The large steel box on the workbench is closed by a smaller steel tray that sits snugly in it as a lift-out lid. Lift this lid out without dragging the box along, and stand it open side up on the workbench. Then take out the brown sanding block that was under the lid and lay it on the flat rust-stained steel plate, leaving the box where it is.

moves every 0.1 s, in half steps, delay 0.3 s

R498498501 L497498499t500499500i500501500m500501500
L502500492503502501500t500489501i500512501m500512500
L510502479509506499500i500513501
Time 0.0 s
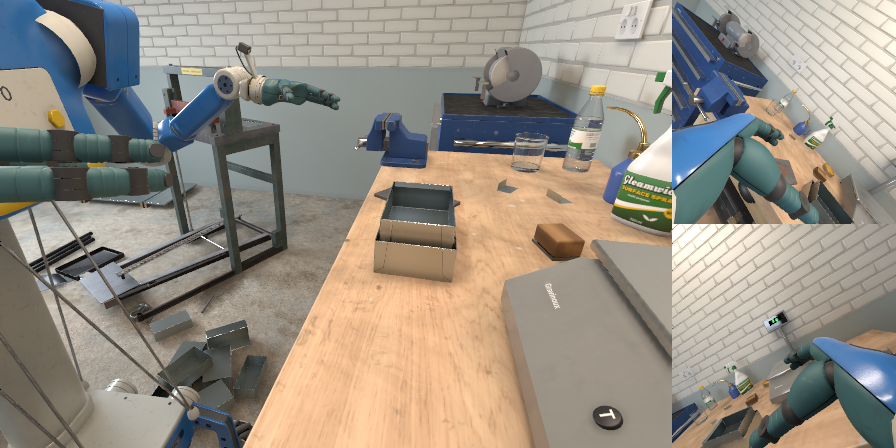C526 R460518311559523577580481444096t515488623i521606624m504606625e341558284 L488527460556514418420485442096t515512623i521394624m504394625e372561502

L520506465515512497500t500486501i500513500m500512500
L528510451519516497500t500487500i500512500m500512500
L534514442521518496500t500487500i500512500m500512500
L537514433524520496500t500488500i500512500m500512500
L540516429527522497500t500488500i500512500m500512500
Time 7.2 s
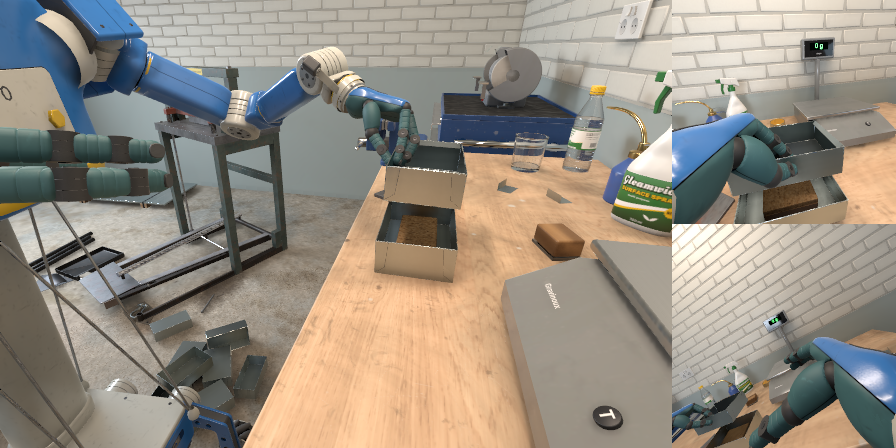C526 R460518311559523577580481444096t515488623i521606624m504606625e341558284 L523540390508576436402519510000t516460624i521449626m505448624e442539482

L475496418
R497498499 L471496400
L469494389
L466496389e524504420
L465496387e522500416
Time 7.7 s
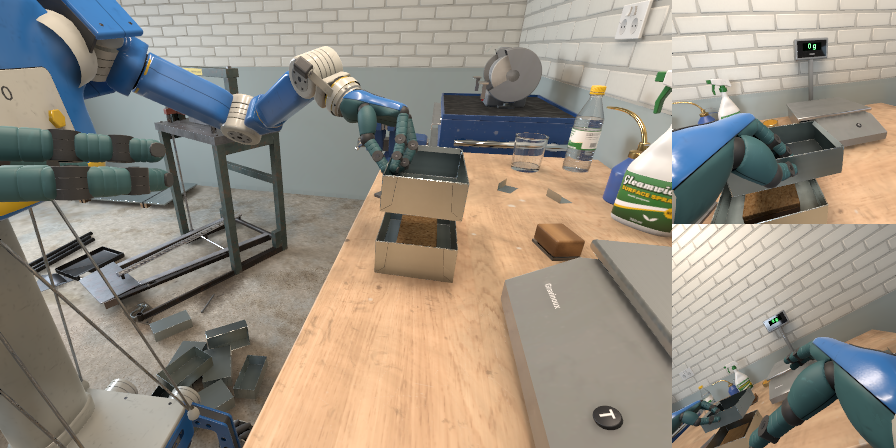C526 R460518311559523577580481444096t515488623i521606624m504606625e341558284 L520541382508576436402519511000t516460624i521449626m505448624e444540477

L466498389
L467504390
L469514394
L473536410
L478560433
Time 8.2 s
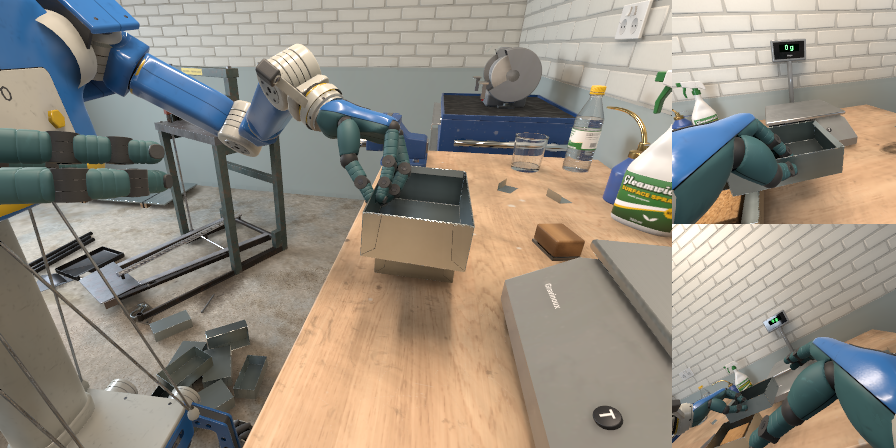C526 R460519311559523577580481444096t515488623i521606624m504606625e341558284 L511541350508576436402519511000t516460624i521449626m505448624e449541456

L486578464e480528473
L494586487e478530493
L498578501
L498562504
L498542504
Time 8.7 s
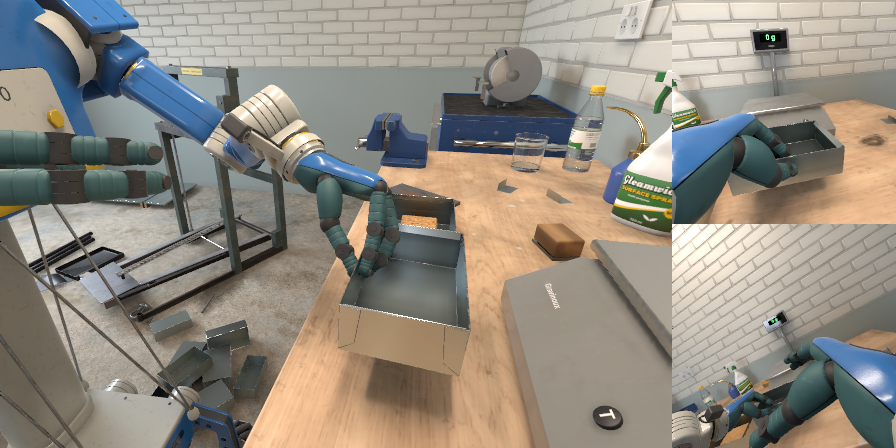C526 R460519311559523577580481444096t515488623i521606624m504606625e341558284 L506555332508577436402519511000t516460624i521449626m505448624e447546440

L497530502
L497514502
hold
hold
hold
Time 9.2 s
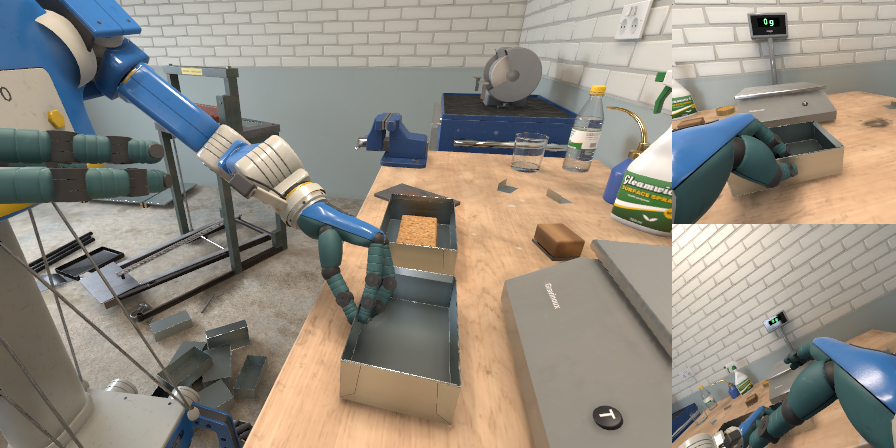C526 R460518311559523577580481444096t515488623i521606624m504606625e341558284 L506568332508576436402519511000t516460624i521449626m505448624e442552440

L499496503t502485495i499512495m500504498
L499498503t500499500i500501500m500501500
Lt500502500i500498500m500498500
L497496502t500504500i499495501m500496500
L497494502t500510499i500487499m500488500
L499490503t499523499i500474498m500477500
L499474506t499531500i499473499m500473501
L498454508t499536500i499464499m500464500
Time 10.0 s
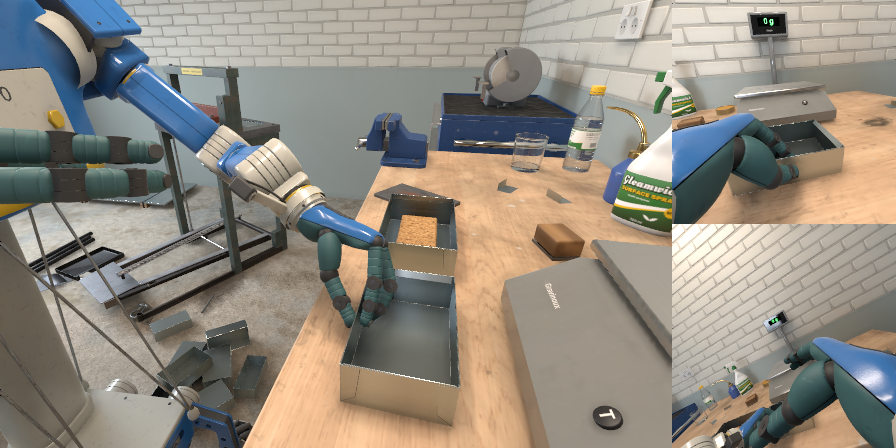C526 R460519311559523577580481444096t515488623i521606624m504606625e341558284 L506569332508576436402519511004t516464624i522445626m505444625e442552440

L498432511502502499500t500527500i500470499m500472501
L502422518504506495500m500479499e531462515
L509430528511514488500t500508498
L512448537515522483500t500504499i500498500
L515468541517528479500
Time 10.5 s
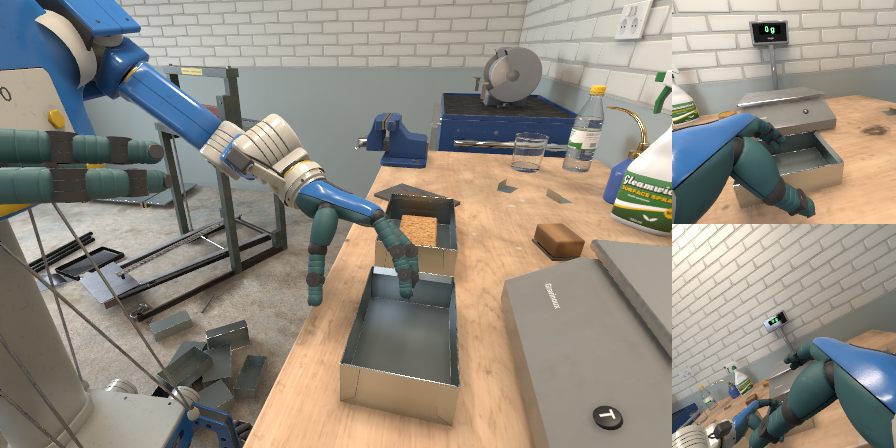C526 R460519311559523577580481444096t515488623i521606624m504606625e341558284 L506559334508577436403520511092t515507624i521398625m505400626e444550441

L517480541519530478500
L517486541519530478500
L517486541519528478500
L516488540517528479500
L516488540517528479500
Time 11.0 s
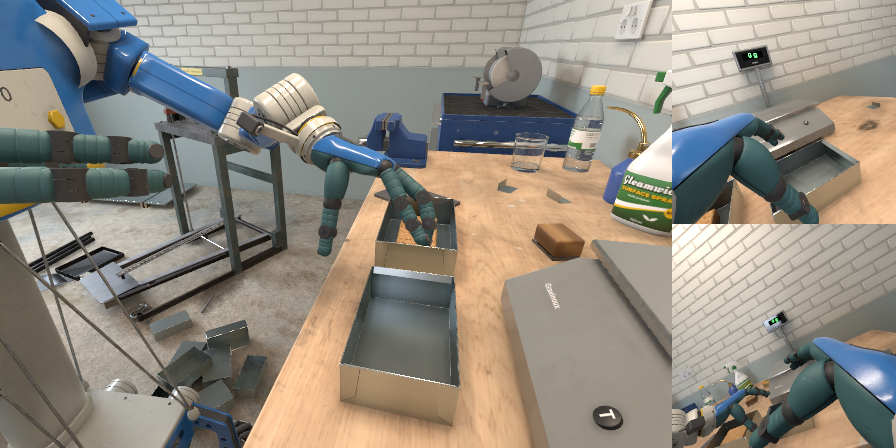C526 R460518311559523577580481444096t515488623i521606624m504606625e341558284 L510550342509584446412532534096t515512623i521396625m505394625e451539451

L515490541519528478500
L515490541519528478500
L516492540519528478500
L516492540519530478500
L515496541519530478500
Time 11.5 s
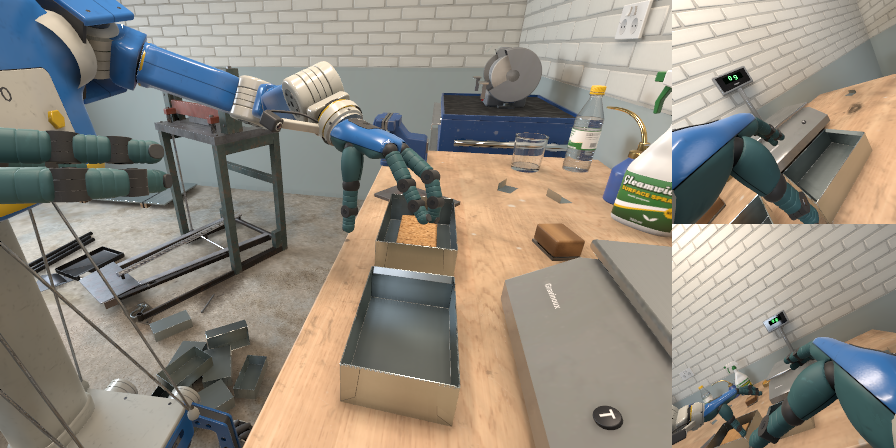C526 R460518311559523577580481444096t515488623i521606624m504606625e341558284 L515548352514589457430539560096t515512623i521396625m505394625e455528462

L515496541519528478500
L515498541519528478500
L515498541519528478500
L515502541520528480500
L515504541520528480500
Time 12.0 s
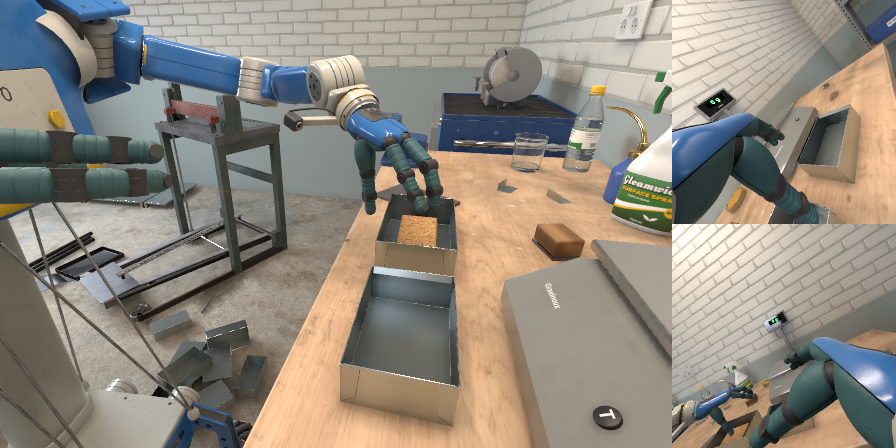C526 R460518311559523577580481444096t515488623i521606624m504606625e341558284 L520547362522592468455539581096t515512623i521396625m505394625e457518468

L515504541519530478500
L513506539519530478500
L515506541519528478500
L515508541519528478500
L515508541519528478500
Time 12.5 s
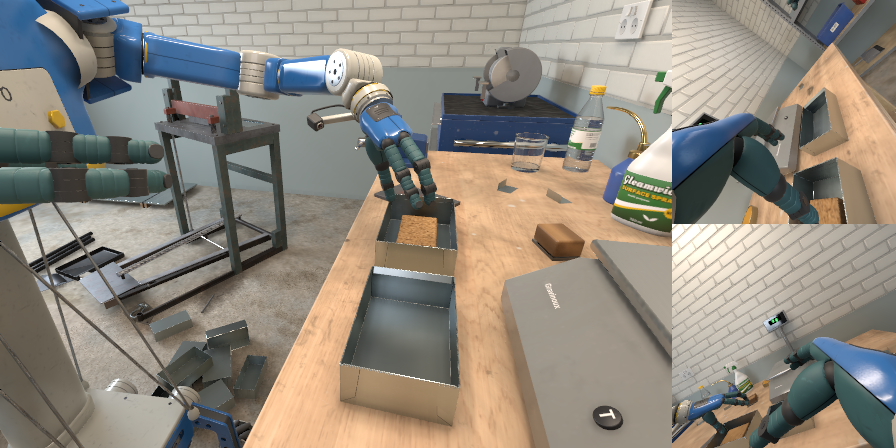C526 R460519311559523577580481444096t515488623i521606624m504606625e341558284 L524549372532592476484530594096t515512623i521396625m505394625e457515472

L515508541519528478500
L515508541519528478500
L513508539517526479500
L509506532515522483500
L506504524511516488500
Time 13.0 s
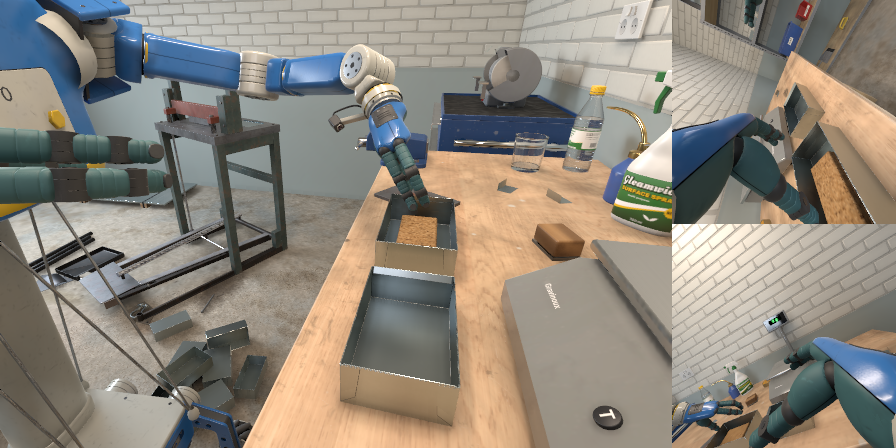C526 R460518311559523577580481444096t515488623i521606624m504606625e341558284 L528551381543588481509517598096t515512623i521396625m505394625e456516473

L503500515507510493500
hold
hold
hold
hold
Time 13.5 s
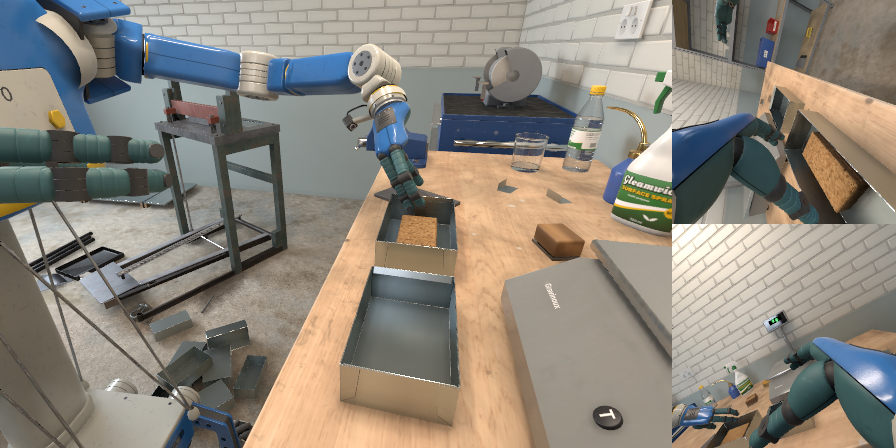C526 R460518311559523577580481444096t515488623i521606624m504606625e341558284 L531553388551584483528503596096t515512623i521396625m505394625e456516474

Lt500503499i500494498m500498500
Lt500511495i500486493m500491496
Lt500518489i500478486m500485491
Lt500520486i500480485m500484488
Lt501514488i500487489m500484488
Lt502508493i500493493m500489491
Lt499503497
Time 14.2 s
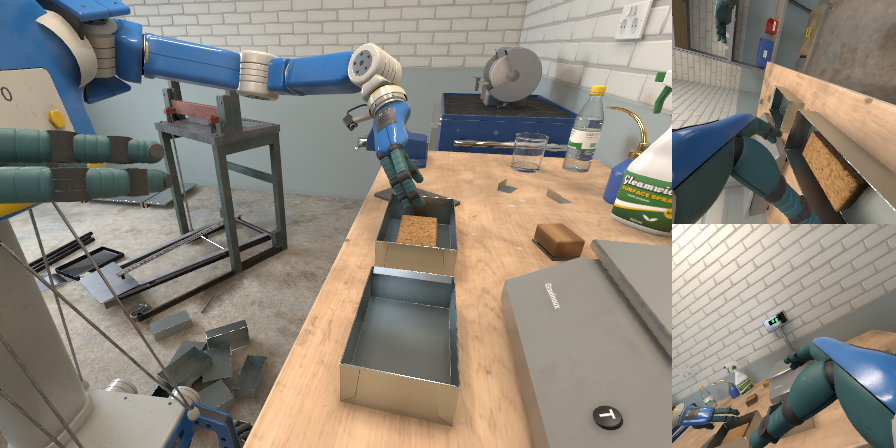C526 R460518311559523577580481444096t515488623i521606624m504606625e341558284 L531553388551584483527503596096t515519620i521388622m505389623e456516474

Lt499501498
L498500501t499496503i500508506m500506505
L503516501t500488509i500513510m500512510
L506534498i500512509e500514488
L508552497t500491507i500505504m500505504e499522484
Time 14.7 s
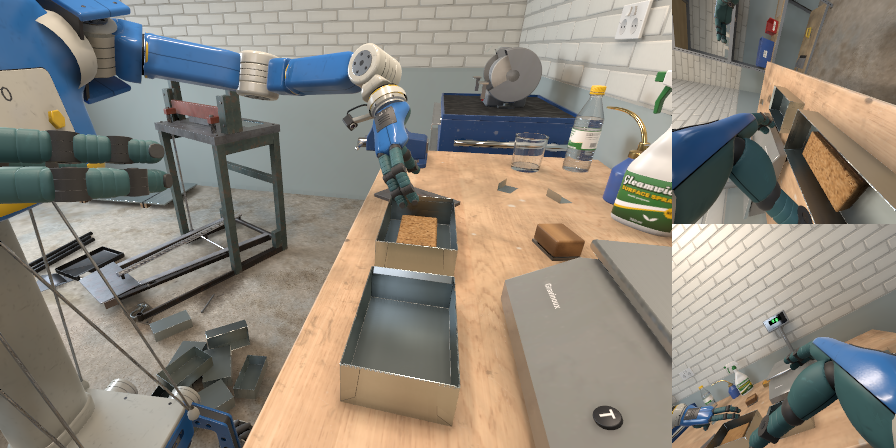C526 R460518311559523577580481444096t515488623i521606624m504606625e341558284 L531553388551584483527503596096t515536607i521370607m504370608e456516474

L509560499t500497503e498526482
L504558499t500498501i500506503m500503501
L503548501t500503498i500502501m500502502
L500536500t500501499
L498526501t500497501i500501500m500501500
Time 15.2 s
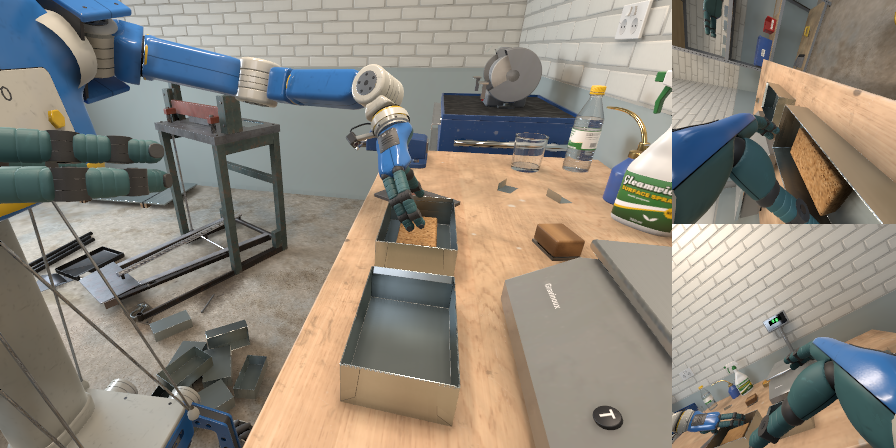C526 R460518311559523577580481444096t515488623i521606624m504606625e341558284 L533561388551584483527503596096t515524616i521382617m504381618e456520471

L498514501t500488505i500508503m500505501
L498502501t500499501i500499499m500501500
Li500497499m500499500
Li500495498
hold
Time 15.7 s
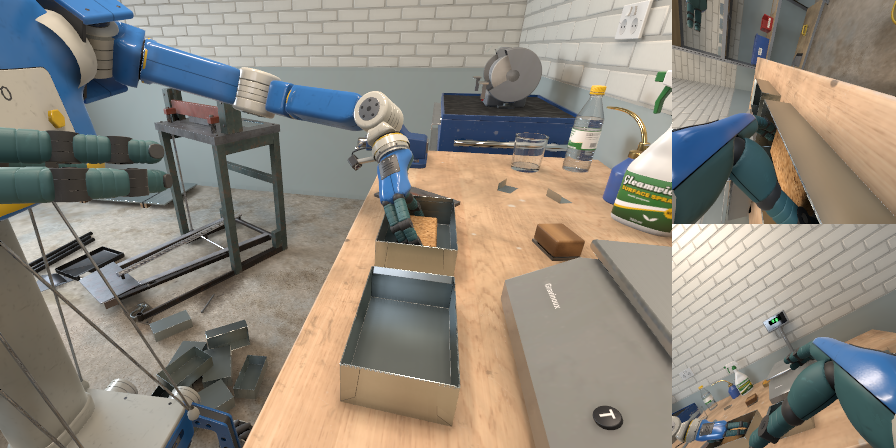C526 R460518311559523577580481444096t515488623i521606624m504606625e341558284 L534572387551584483527503596096t515520618i521387619m504384619e455524469

Lt500495502i500503502m500504503
Lt500495503
Li500504503m500505503
Li500504503m500505503
Lt500498501i500502502m500505503
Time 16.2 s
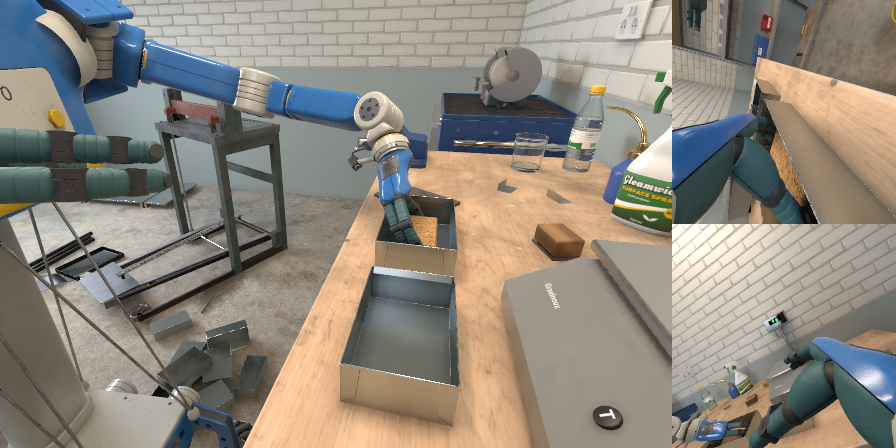C526 R460518311559523577580481444096t515488623i521606624m504606625e341558284 L534572387551584483527503596096t515522618i521385618m504384620e455524469

Lt500499500i500500499m500505503
Lm500505501
Lm500506500
Lt500496501i500503502m500501500
Lt500488504i500508504m500502501
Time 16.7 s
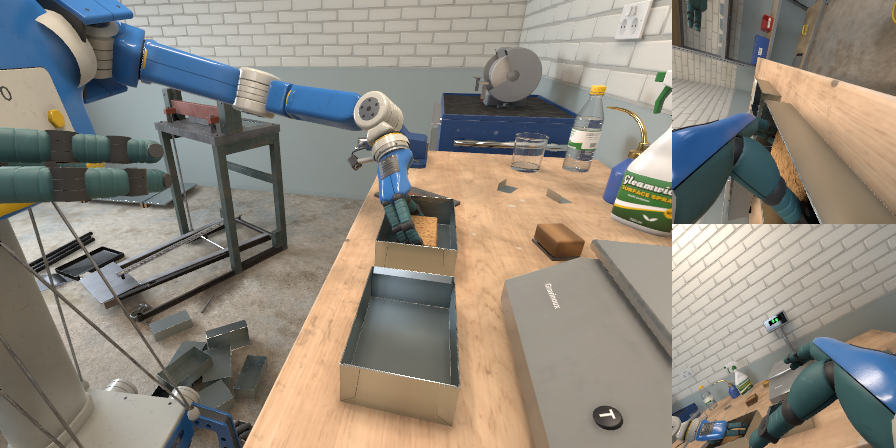C526 R460518311559523577580481444096t515488623i521606624m504606625e341558284 L534572387551584483527503596096t515518620i521387621m505392625e455524469

Lt500482504i500512504m500505501
Lt500482504i500512504m500508501
Lm500508501
Lm500509502
Li500512504
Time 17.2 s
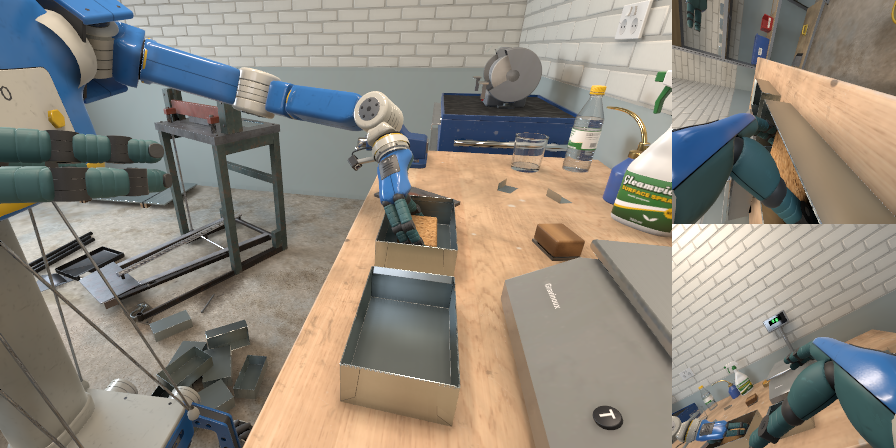C526 R460518311559523577580481444096t515488623i521606624m504606625e341558284 L534572387551584483527503596096t515514621i521390621m504393625e455524469

Lm500509501
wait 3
L498480501
L498458501
L498432501499500498500
L497424502
L498424504
L498438501e508464505
L499460503e506478501
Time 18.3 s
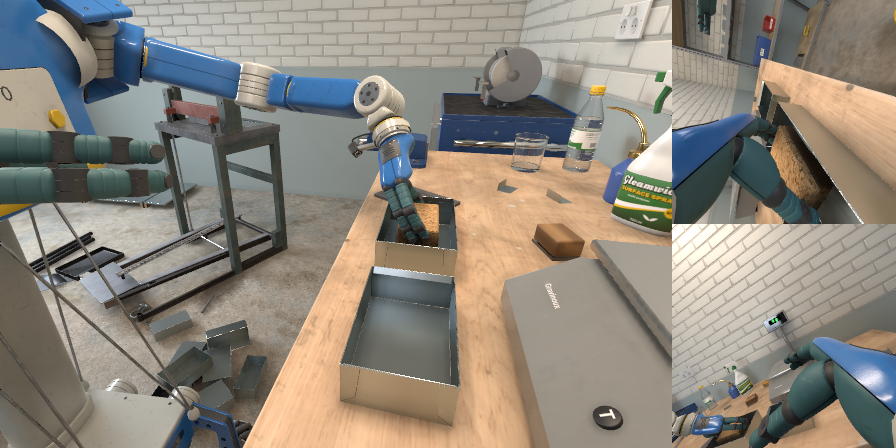C526 R460519311559523577580481444096t515488623i521606624m504606625e341558284 L534565387551584483527503596096t515514621i521390621m504393625e455521470

Le503492498
hold
hold
hold
hold
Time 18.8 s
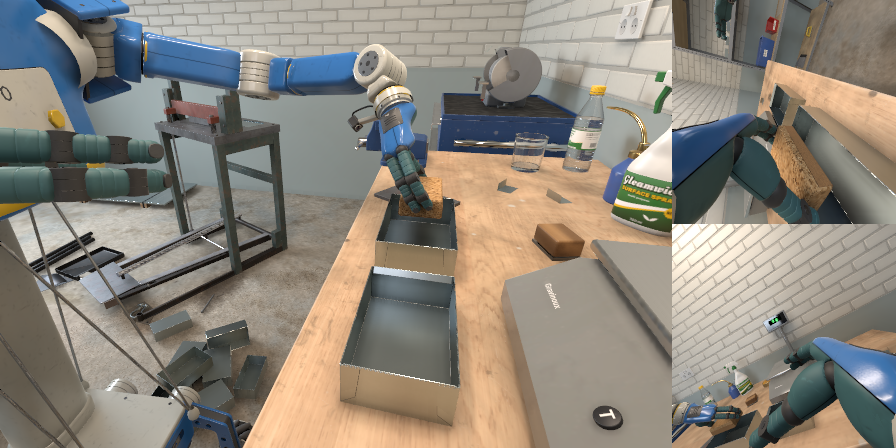C526 R460518311559523577580481444096t515488623i521606624m504606625e341558284 L534553387551584483527503596096t515514621i521390621m505393625e457515471

hold
L498498501
Lt499485503m500510501
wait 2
L502496525500492500500
L506496549500482500500
L510496577500472500500
L512498592500466500500
L516498602500462500500e472480563
L517498603500462500500
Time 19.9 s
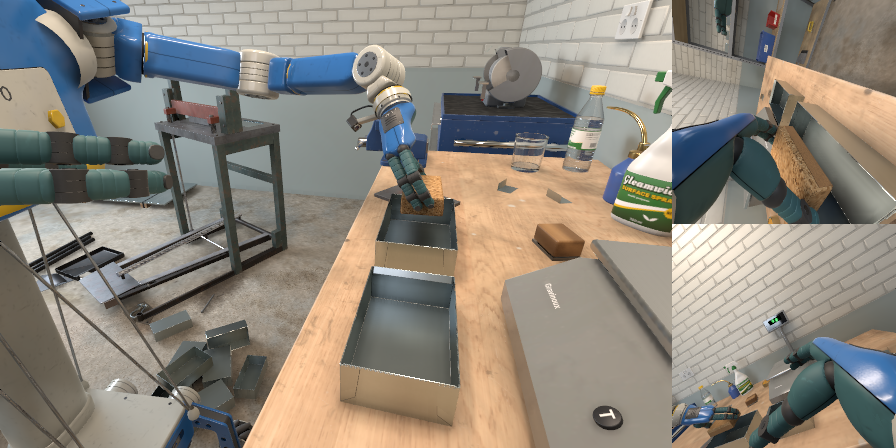C526 R460519311559523577580481444096t515488623i521606624m504606625e341558284 L535553392552584486522503598096t515514621i521390621m505394625e456515475

L517496603500462500500
L515498604500460500500
L517500603500460500500
L517510599500462500500
L511536576500472500500
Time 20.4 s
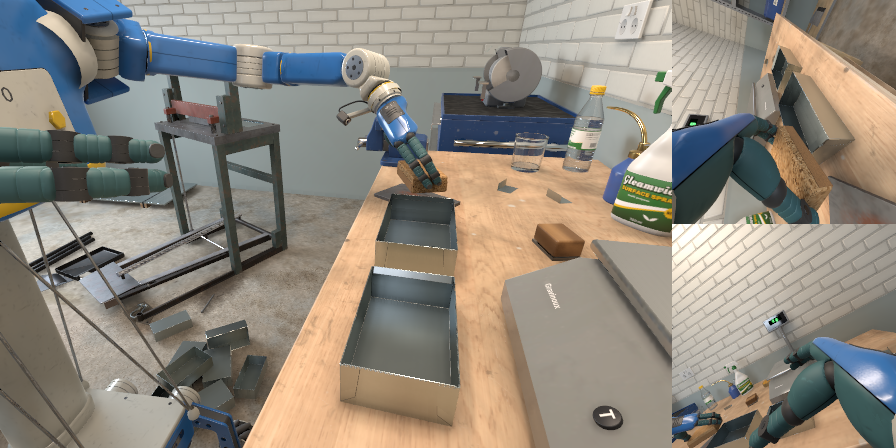C526 R460518311559523577580481444096t515488623i521606624m504606625e341558284 L540554416554584503491503600096t515514621i521390621m505394625e449511489

L507560548500482500500
L503568522
L501556504
L497542499
L497528499e501508494
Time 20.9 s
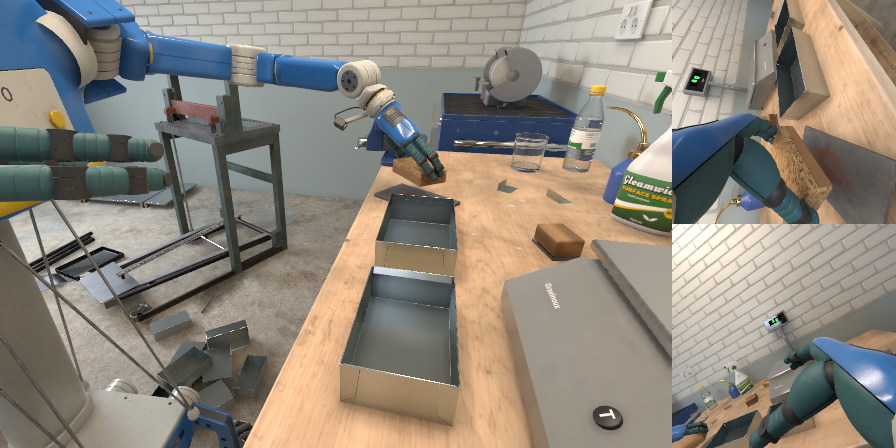C526 R460518311559523577580481444096t515488623i521606624m504606625e341558284 L543560438551584517464503593096t515514621i521390621m505394625e444512497

L497514499
hold
hold
Li499511503
hold
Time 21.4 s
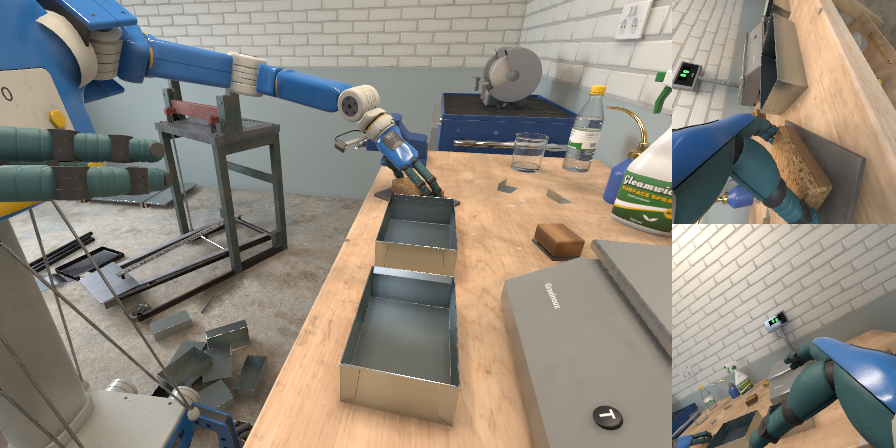C526 R460518311559523577580481444096t515488623i521606624m504606625e341558284 L544571438551584517463503593096t515514621i521390621m505394625e443516496

L498500501t500493502i500505502m500505501
Lt501500500i501499500m501500500
Lt500502499i501497499m500498499
Lt500504498i500496498m500496498
L498498501t500507496i500491493m500489492
L498494501t503512493i500490492m500488492
L497484499t501508496i500495496
L496468501t498504498i500500501m500496498
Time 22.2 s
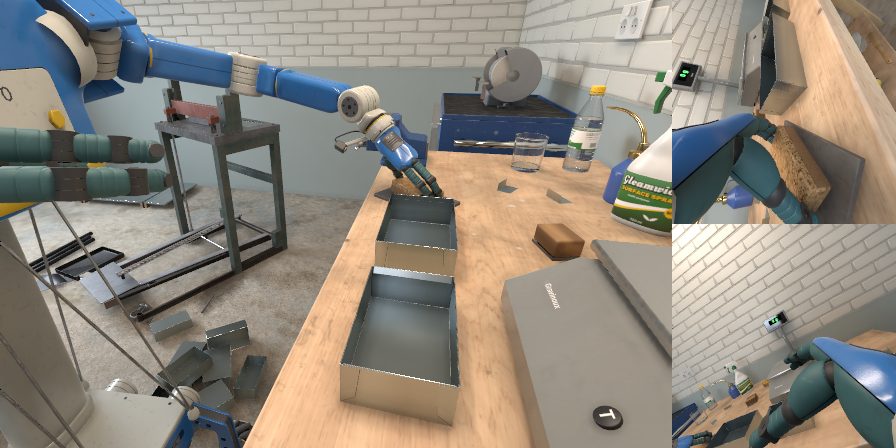C526 R460518311559523577580481444096t515488623i521606624m504606625e341558284 L544571438551584517463503593096t514518620i521385619m504390624e443516496

L493452500t499500499i500502502
L490438499
L475432497
L454432499
L432436501
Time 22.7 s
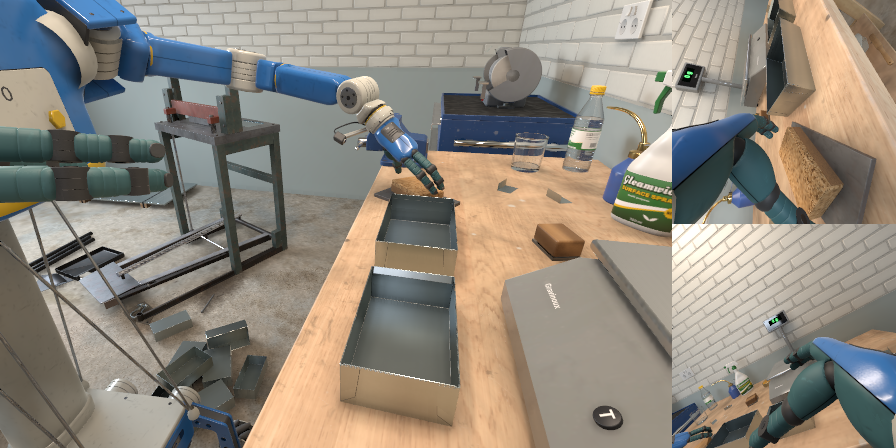C526 R460518311559523577580481444096t515488623i521606624m504606625e341558284 L543565438551584517463503593096t515526615i521380615m504379617e443514497

L418440503
L417446504
L423452502
L435460502500500500500
L451470501
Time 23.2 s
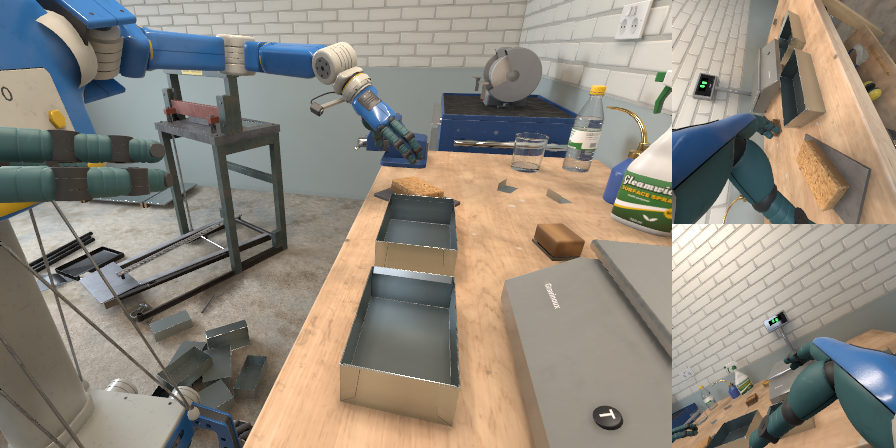C526 R460518311559523577580481444096t515488623i521606624m504606625e341558284 L529549438551584518463503593096t515526614i521380615m504379617e437505506

L467478500
hold
hold
hold
hold
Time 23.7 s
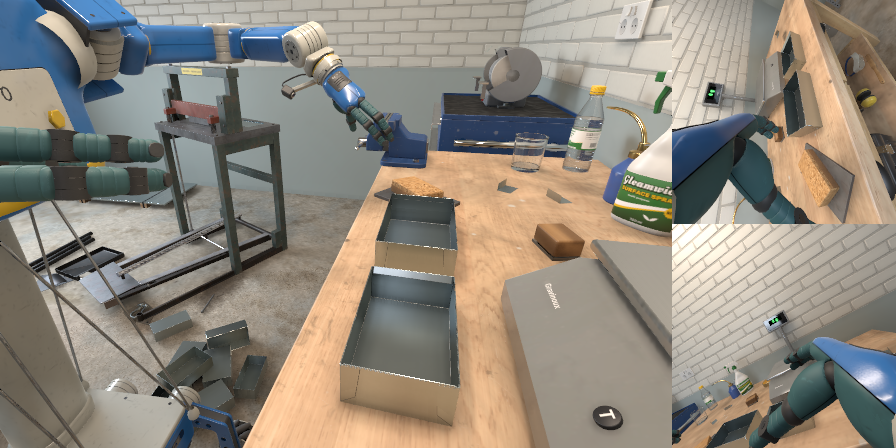C526 R460518311559523577580481444096t515488623i521606624m504606625e341558284 L516542439552584518463503593096t515526614i521380615m504379617e428498513

hold
hold
hold
hold
hold
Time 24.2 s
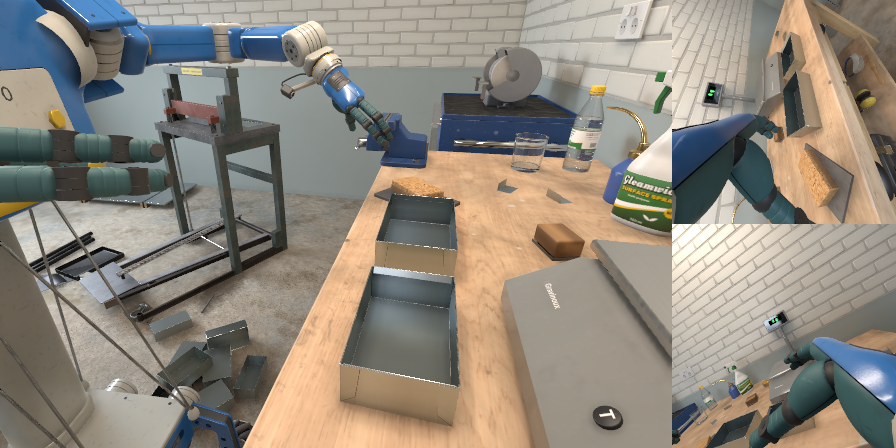C526 R460518311559523577580481444096t515488623i521606624m504606625e341558284 L516542439551584518463503593096t515526614i521380615m504379617e428498513

hold
hold
hold
hold
hold
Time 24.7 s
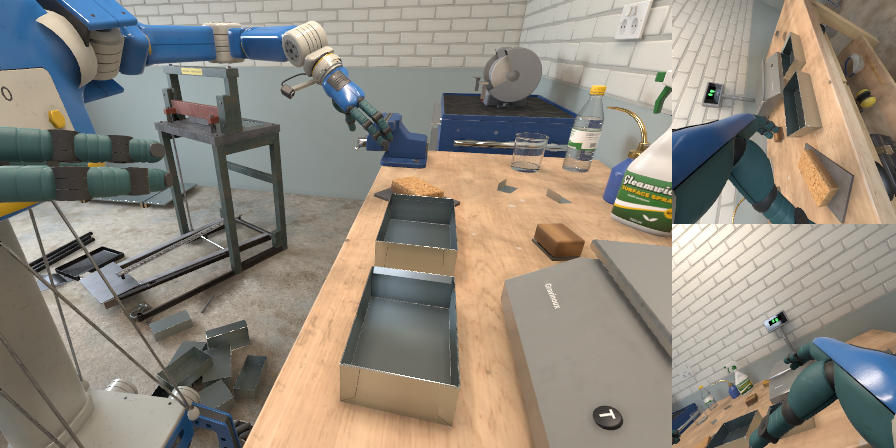C526 R460518311559523577580481444096t515488623i521606624m504606625e341558284 L516542439551584518463503593096t515526614i521380615m504379617e428498513

done
